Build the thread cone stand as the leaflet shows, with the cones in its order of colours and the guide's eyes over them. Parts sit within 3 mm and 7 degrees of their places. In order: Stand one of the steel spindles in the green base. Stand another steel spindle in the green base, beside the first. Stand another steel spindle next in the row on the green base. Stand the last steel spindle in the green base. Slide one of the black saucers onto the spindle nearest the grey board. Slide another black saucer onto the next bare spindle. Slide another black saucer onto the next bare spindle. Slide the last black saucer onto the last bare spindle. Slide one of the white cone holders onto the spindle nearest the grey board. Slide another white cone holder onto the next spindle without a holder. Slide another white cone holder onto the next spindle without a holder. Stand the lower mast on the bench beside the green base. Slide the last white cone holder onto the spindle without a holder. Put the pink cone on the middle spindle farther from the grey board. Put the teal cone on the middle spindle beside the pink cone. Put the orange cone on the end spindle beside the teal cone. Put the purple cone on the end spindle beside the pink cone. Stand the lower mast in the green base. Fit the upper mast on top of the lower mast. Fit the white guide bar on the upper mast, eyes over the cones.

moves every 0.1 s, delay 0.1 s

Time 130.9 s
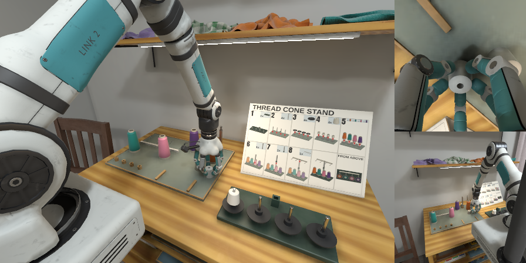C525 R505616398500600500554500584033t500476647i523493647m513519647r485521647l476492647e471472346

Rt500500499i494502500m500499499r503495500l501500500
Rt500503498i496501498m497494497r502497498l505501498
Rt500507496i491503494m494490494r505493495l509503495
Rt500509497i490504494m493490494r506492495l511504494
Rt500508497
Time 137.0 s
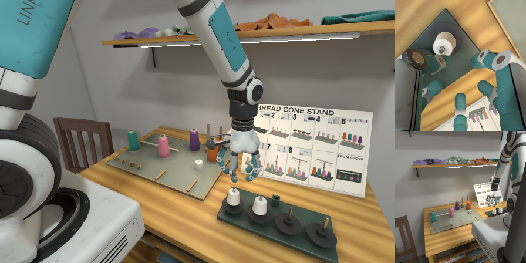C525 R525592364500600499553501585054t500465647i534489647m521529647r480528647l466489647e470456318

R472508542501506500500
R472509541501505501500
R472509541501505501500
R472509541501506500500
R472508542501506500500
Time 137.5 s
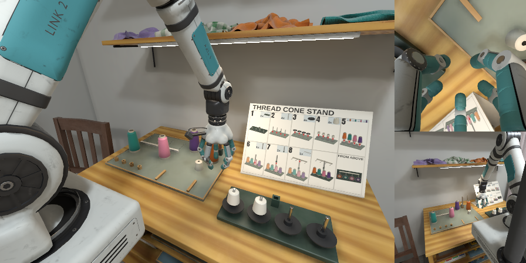C525 R510597387500600499562501578054t500465647i534490647m521529647r480528647l466489647e467460330

R472508541501505500500
R473508539501505500500
R478507533501505500500
R484505524501504500500
R491502512
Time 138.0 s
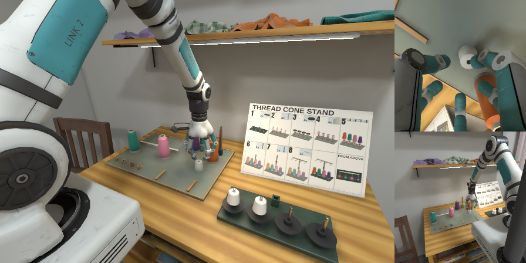C525 R496602407501600500570500572054t500465647i534490647m521529647r480528647l466489647e463466343

R497500503
hold
hold
R501499499
R501500499t500503500i497500500m498497500r501499500l502501500
R501508499t500506500i494501500m496495500r503496500l505502500
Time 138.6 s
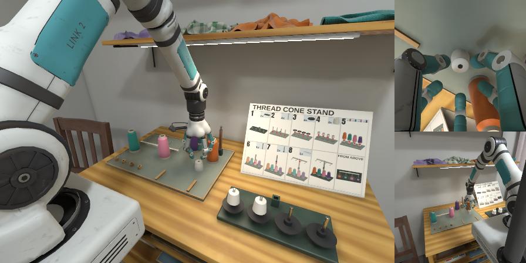C525 R495603410501600500570499571054t500465647i534490647m521529647r480528647l466489647e462468345

R501517499i494502500
R501524499t500506500i494502500m496495500r503496500l505501500
R500525499t500506500i494502500m496495500r503496500l505501500
R500521499t500506500i494502500m496494500r503496500l505501500
R500513499500500500500t500506500i494502499m496494499r503496500l505502500
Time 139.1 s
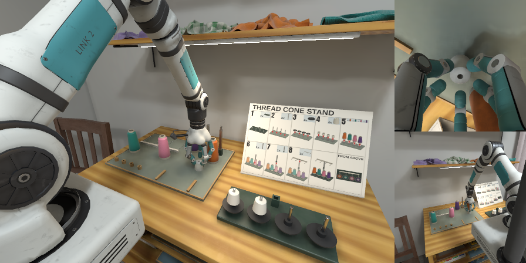C525 R495612410500600500570500571039t500473647i526491647m516522647r483524647l472491647e465473349

R501506499t500506500i494502499m496494499r503496500l505502500
Rt500501500i494502500m499499500r503496500l505502500
R500500498t500502499i499500500m499498499r500499500l502501499
Rt500506497i495502497m496494496r503495497l506502497
Rt500509496i491503494m493490494r506492495l510503495
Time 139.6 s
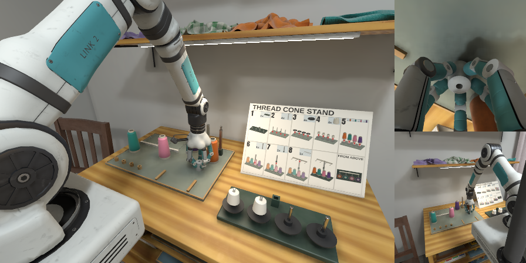C525 R495616410500600500570500571031t500477648i520493648m513518648r486520647l477493648e466475351

Rt500508497i492503496m494492496r505493496l509503496
Rt500506497i495502497m495494497r503495497l507502497
hold
R500499499r503494497
R500494499
R501487498
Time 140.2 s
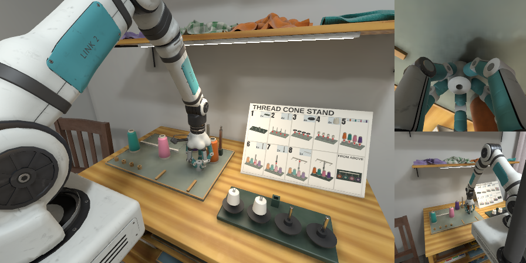C525 R495616410500600500570500571029t500479647i520494646m513518647r486520646l477493647e466475351

R504480494
R509477489500499500500
R518478477500497500500
R527481466500496500500
R532484460500495500500
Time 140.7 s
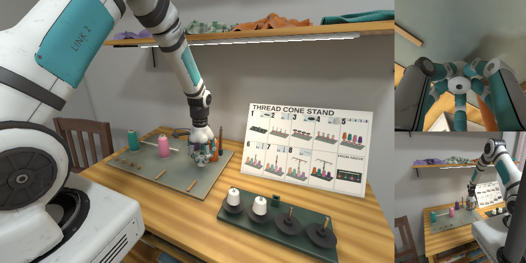C525 R499607405501600500569500573029t500479647i520494646m513518647r486520646l477493647e465469344

R533486460500495500500
R532487460500496500500i494502497m494492496r504494497l508502496
R532488459499496500500t500507498i493502497r505493497l509502496
R532488459499495500500t500506497r504494497l508502496
R532488459500495500500t500507497m494492495r504493497l509502496
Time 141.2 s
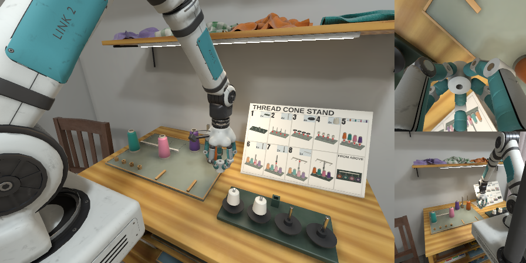C525 R516599384500600500562500578029t500478647i520494646m513518647r487520646l478493647e471462331

R532489459500495500500t500506497i495502497m495493496r503494497l507501497
R532489459499496499500
R532489460499496499500i494502497
R532488460500495500500t500507497i493502497m494492496r504494497l508502496
R532489459500495500500t500506497i494502497m495493496
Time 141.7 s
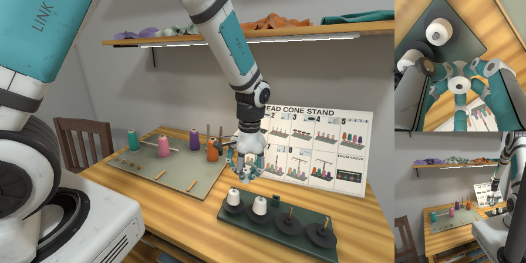C525 R534594362500600500555500583029t500478647i520494646m513518647r486519646l477493647e475459320

R532490459499495499500i495502498m495494497r503495498l507502497
R532492459499495499500m494493496r503494497
R530495461500496500500t500506498m495494496r503495497
R526500467500497500500i494502498m494493496r504494497l508502497
R519503474499497499500m495494496l507502497
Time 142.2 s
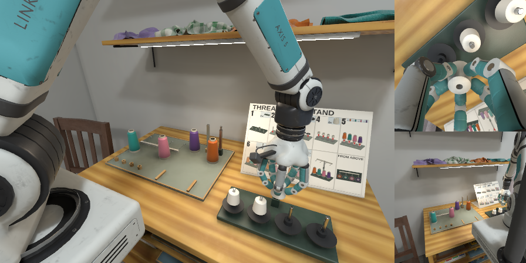C525 R551589341500600501547500588029t500478647i520494646m512518647r486519646l477493647e481459310

R510502486499498499500
R502500495i495501497r503495498
hold
hold
hold
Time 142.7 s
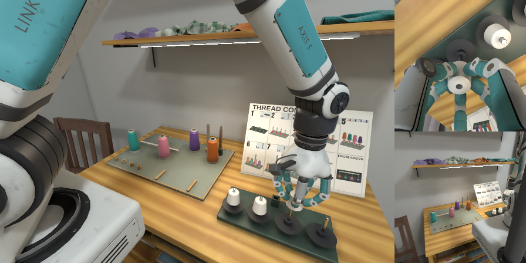C525 R557591334500600500545500589029t500478647i520494646m512518647r486520646l477493647e484461308

hold
R499499500
R498499501
hold
hold
hold
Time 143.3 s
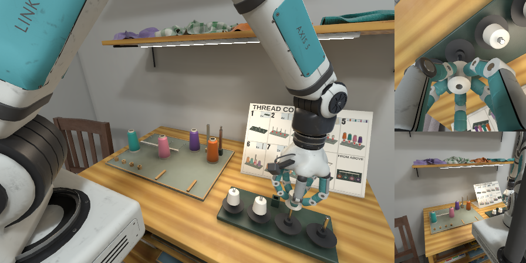C525 R556590334501600500545500589029t500478647i520494646m512518646r486520646l477493647e484461309

R498500499
R497502498
R498504498499500500500
R499505499
R499507500
R499509499
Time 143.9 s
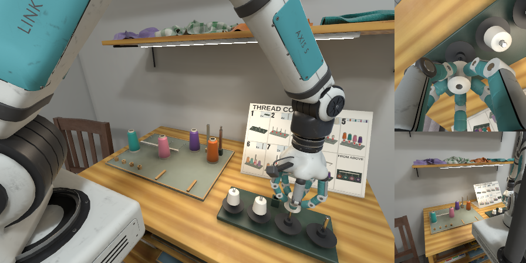C525 R556593334500600499545501589029t500478647i520494646m512518646r486520646l477493647e484461309

R499513499
R499516499
R499517500
R499517500
R499513499
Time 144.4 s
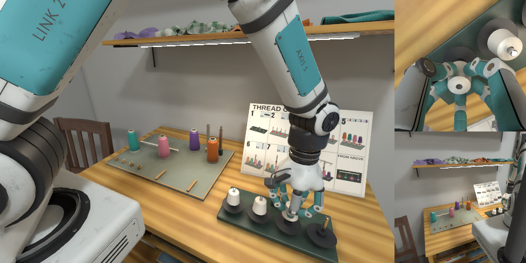C525 R556601334500600499545501589029t500478647i520494646m512518646r486520646l477493647e488464310

R499508499
hold
hold
hold
R499500499t500503498i498501499m498497498r502497498l504501498
Rt500501500i499500500m500499500r500499500l501500500
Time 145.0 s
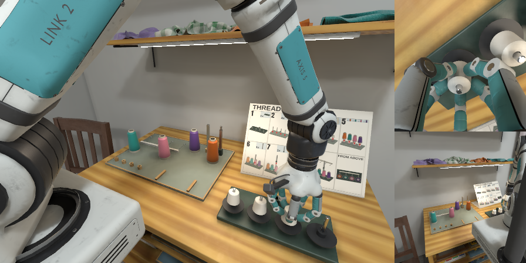C525 R556604334500600499545501589029t500478647i520494646m512518646r486520646l477493647e491466311

Rt500499500i501500500m500501500r500501500l499500500
Rm500501500r499501500
R499498500t500499500i501500500m500501500l499500500
R499496500t500499500i501499500m501501500r499501500l499499500
R500491499t500495500i505498500m503504500r497504500l495498500
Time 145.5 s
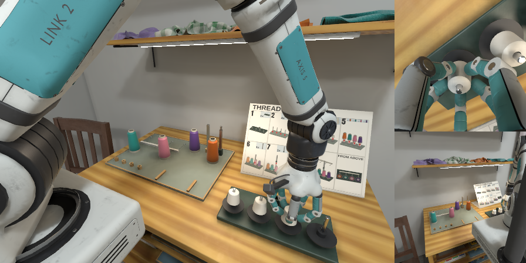C525 R556604334500600499545501589033t500477648i521493646m513519647r485521647l476492647e491466311

R499485499t500492500i508497500m505506500r495506500l493498500
R499477499t500493499m504505500r496504500l495498500
R498470501t500497499r498502500l498499500
R493464508501500499500r500499500
R486461516502500499500r501499500
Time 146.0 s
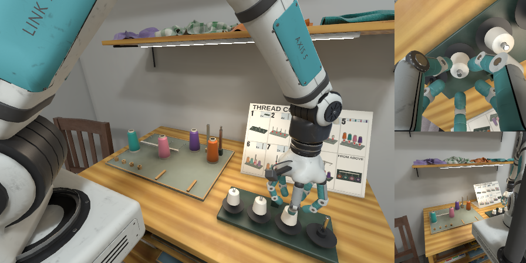C525 R555593335501600499545501589047t500469647i529491646m518525647r481526647l470490647e486462309

R478463525503500499500
R472468532503500499500
R470472535503500499500
R470473535504500499500
R471473535504500499500
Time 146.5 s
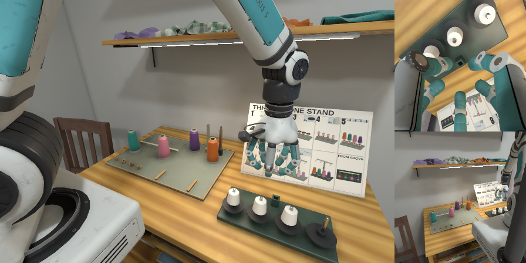C525 R542575350504600504545495589046t500469647i529490646m518525647r482525647l470490647e470453309

R470473535504500499500
R471473535504500499500
R471474533504500499500
R476478528504500499500
R482483521
